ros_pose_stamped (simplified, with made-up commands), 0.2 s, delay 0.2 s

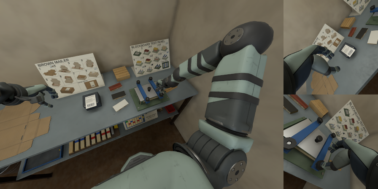R 496 -331 151, 0 0 -100, 99 -15 0, 44, tips 13 11 104, 20 67 105, 5 68 105, -9 34 55. L 483 242 349, 1 0 -100, -99 17 -1, 36, tips 12 -15 104, 20 -63 105, 6 -63 105, -8 -34 55. Base. Head -23 53. Camera 122 -29 694, 56 -24 -80, -39 -92 0
right_pose: {position: {x: 0.4955, y: -0.3311, z: 0.1512}, orientation: {x: 0.758, y: 0.652, z: -0.002, w: 0.001}}
right_gripper: {position: 0.0439}
right_thumb: {thumb_x: 0.0125, thumb_y: 0.0111, thumb_z: 0.1043}
right_index: {index_x: 0.0198, index_y: 0.0675, index_z: 0.1052}
right_middle: {middle_x: 0.0055, middle_y: 0.0678, middle_z: 0.1050}
right_ring: {ring_x: -0.0087, ring_y: 0.0341, ring_z: 0.0553}
left_pose: {position: {x: 0.4834, y: 0.2423, z: 0.3491}, orientation: {x: -0.645, y: 0.764, z: -0.002, w: 0.002}}
left_gripper: {position: 0.0356}
left_thumb: {thumb_x: 0.0123, thumb_y: -0.0152, thumb_z: 0.1043}
left_index: {index_x: 0.0202, index_y: -0.0632, index_z: 0.1053}
left_middle: {middle_x: 0.0056, middle_y: -0.0635, middle_z: 0.1054}
left_ring: {ring_x: -0.0083, ring_y: -0.0340, ring_z: 0.0550}
base: {forward: 0.0000, left: 0.0000, turn_left: 0.000}
head: {pan: -0.398, tilt: 0.919}

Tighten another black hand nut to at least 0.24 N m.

right_pose: {position: {x: 0.5030, y: -0.3263, z: 0.1540}, orientation: {x: 0.566, y: 0.824, z: -0.003, w: 0.001}}
right_gripper: {position: 0.0443}
right_thumb: {thumb_x: 0.0130, thumb_y: 0.0106, thumb_z: 0.1043}
right_index: {index_x: 0.0200, index_y: 0.0676, index_z: 0.1052}
right_middle: {middle_x: 0.0054, middle_y: 0.0671, middle_z: 0.1050}
right_ring: {ring_x: -0.0087, ring_y: 0.0342, ring_z: 0.0549}
left_pose: {position: {x: 0.4836, y: 0.2423, z: 0.3490}, orientation: {x: -0.645, y: 0.764, z: -0.002, w: 0.001}}
left_gripper: {position: 0.0353}
left_thumb: {thumb_x: 0.0122, thumb_y: -0.0154, thumb_z: 0.1042}
left_middle: {middle_x: 0.0055, middle_y: -0.0637, middle_z: 0.1053}
left_ring: {ring_x: -0.0083, ring_y: -0.0341, ring_z: 0.0546}
base: {forward: 0.0000, left: -0.0001, turn_left: 0.000}
